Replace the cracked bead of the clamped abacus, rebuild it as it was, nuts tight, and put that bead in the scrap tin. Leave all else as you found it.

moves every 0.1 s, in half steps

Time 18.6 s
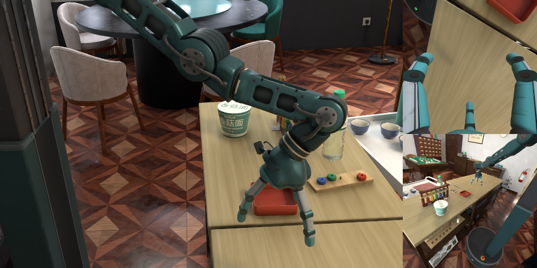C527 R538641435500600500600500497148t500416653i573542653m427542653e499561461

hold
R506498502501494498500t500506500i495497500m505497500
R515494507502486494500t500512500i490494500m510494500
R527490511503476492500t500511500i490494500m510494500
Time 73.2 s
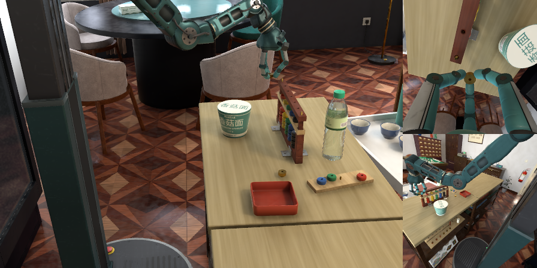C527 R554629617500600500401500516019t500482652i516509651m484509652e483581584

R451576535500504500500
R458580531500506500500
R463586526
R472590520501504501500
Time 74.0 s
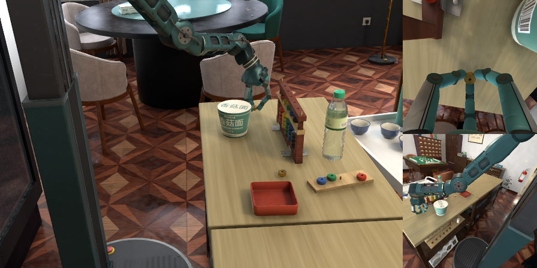C527 R543663624499600500402499522019t500482652i516509651m484509652e478582589

R500532500
R500522500
R500518500i496496498m505496498
R500512500
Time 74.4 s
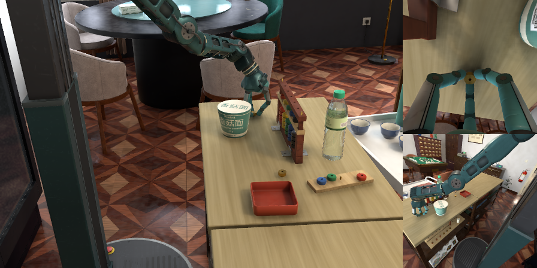C527 R543668624500600500402500522019t500482652i516509651m484509652e481579591

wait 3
Rt500502499i498498499m502498499
Rt500501500i499500500m501500500
Rt500499500i501500500m499500500
Rt500498500i501501500m498501500
Rt500497500i502501500m498501500
Rt500497500i503501500m497502500
Rt500490500i508504500m491505500
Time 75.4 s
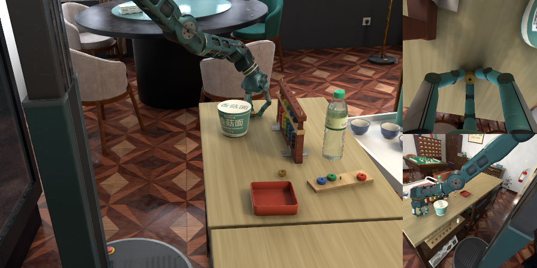C527 R543668624500600500402500522024t500480652i518511652m483510652e481579591

Rt500486500i509505500m487507500
Rt500486500i508505500m487507500
Rt500491500m490506500
R500490500t500499501i503502501
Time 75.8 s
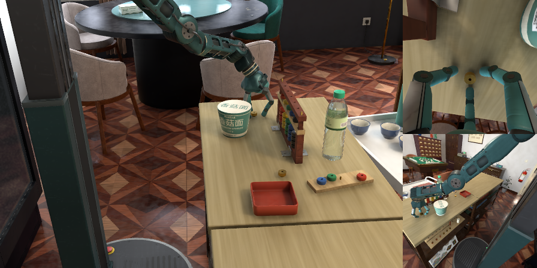C527 R543668624500600500402500522051t500464652i527516652m470518652e481579591

R500472500t500503501i501500501m501499501
R500450500500504500500t500504500
R500432497500512500500t500503500
R501416496500520500500i498499499m501499499
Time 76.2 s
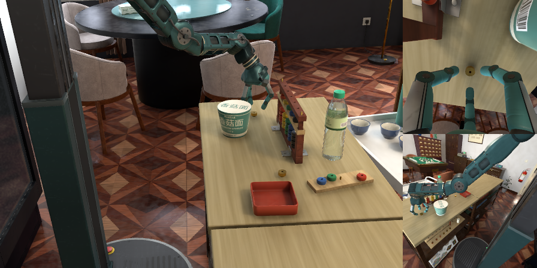C527 R543659624500600500403500526049t500467652i528516653m470517653e477583588

R504402490499526501500t500505499i493496498m505497498
R510396482499530501500t500501500i499500500m502499500
R515396470499532501500t500499500i502501501
R524408453500530500500
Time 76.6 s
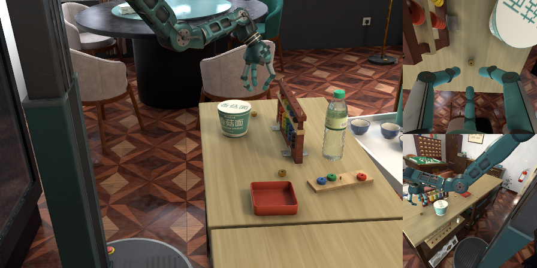C527 R545638621500600500411500545045t500470652i526515652m472516652e477583587

R534426435500528500500
R542446418499528501500
R546464408499530501500
R548478404499530501500
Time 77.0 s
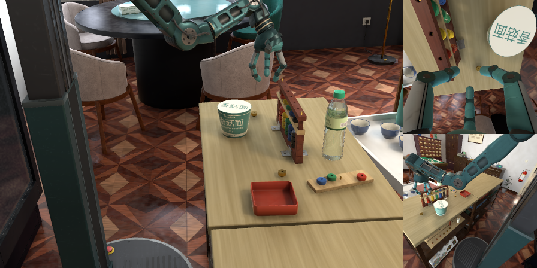C527 R553626605500600500422500562047t500468652i527516653m472516652e483581583

R549490402500530500500
R548496407500532500500
R545500409499534499500
R541504416497530500500
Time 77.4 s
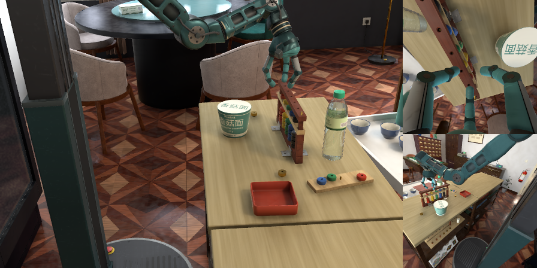C527 R563624585500600501438499579047t500468652i527516653m472516652e491578576

R537512426499520501500
R527518448500512500500
R513526476
R503530494
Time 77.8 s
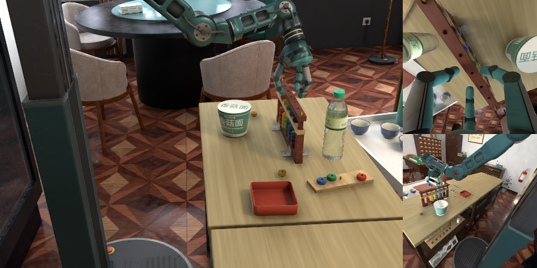C527 R568628574499600501447499585047t500468652i527516653m472516652e496575571

R499528501
R499520501
R499510501
hold
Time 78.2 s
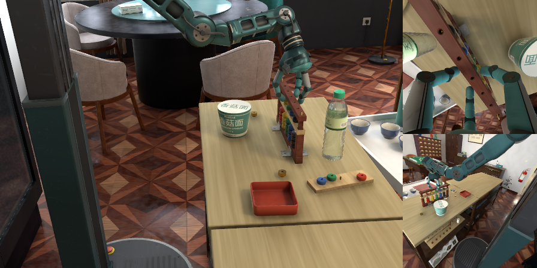C527 R568632574499600500447500585047t500468652i527516653m472516652e495576571

hold
hold
hold
Rt500505500i495497500m505497500
Rt500511500i490495500m510494500
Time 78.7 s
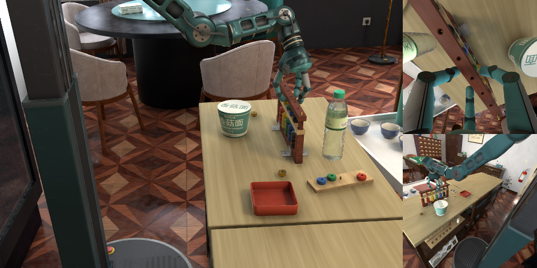C527 R568632574500600500447500585041t500471652i525514653m475515653e495576571

Rt500503499i496498499m503498499
Rt500506498i491495497m508495497
Rt500508496i488493494m510494495
Rt500508497
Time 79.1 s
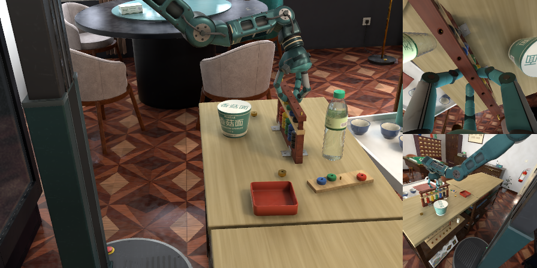C527 R568632574500600500447500585028t500478651i521512652m482511651e495576571

Rt500506498i489494495
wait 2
R500486500t500507498i486492494m510494496
R500474500t500507497i485491493m510494495
R500468500
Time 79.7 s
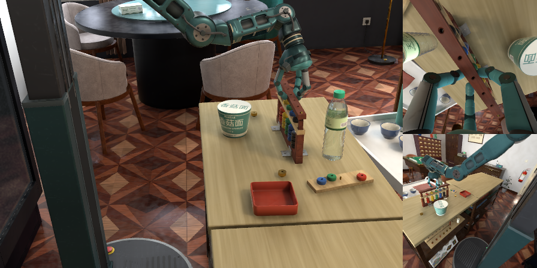C527 R568630574500600500447500585026t500481650i522513652m484509650e495576571

R500468500
R500466500
R497466500
R484462496
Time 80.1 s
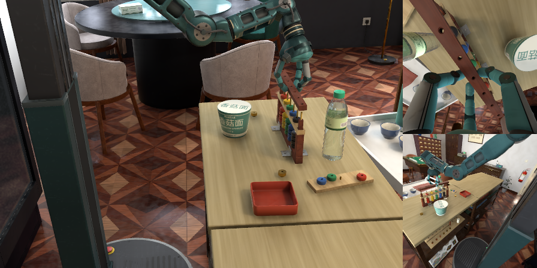C527 R568623574500600500447500585025t500481650i522513652m484509650e496575572

R470466490
R456506487
R450554487
R452584489
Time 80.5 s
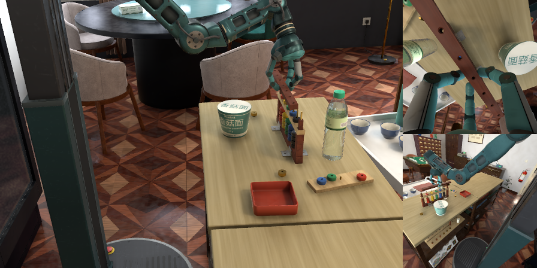C527 R560624572500600500447500585025t500481650i522513652m484509650e489581570

R460592489
R465596490
R466594492
R466594492
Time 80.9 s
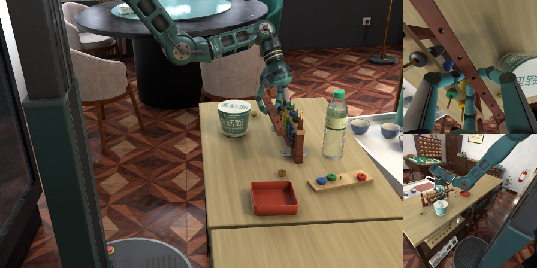C527 R552644570500600500447500585025t500481650i522513652m484509650e480588567

R466592492
R472584492
R477572494
R489550497
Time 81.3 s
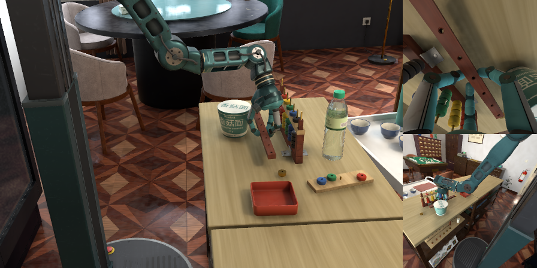C527 R546661568499600500447499585025t500481650i522513652m484509650e475591566

R496532499
R501518501
R500516500
R500512500
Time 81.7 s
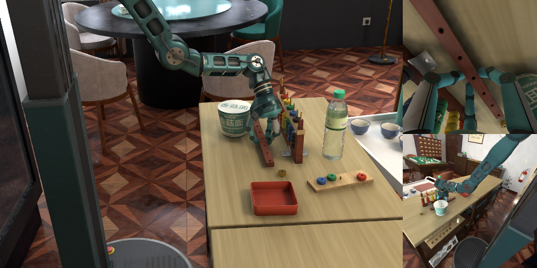C527 R546667568500600500447500585025t500481650i522513652m484509650e476590566

R500508500
R500504500
hold
hold
